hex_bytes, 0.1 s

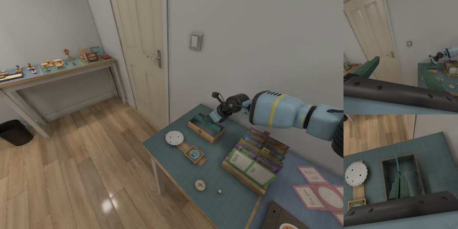R 193 472 493, -37 84 40, 72 -1 69, 2. L -423 -2 171, 52 7 85, 77 39 -50, 110. Base. Head 2 41. Camera 549, 0 66 75, 100 0 0

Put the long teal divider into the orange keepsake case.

7F97FE80E800800800FFF800800800800800800000800800800800800
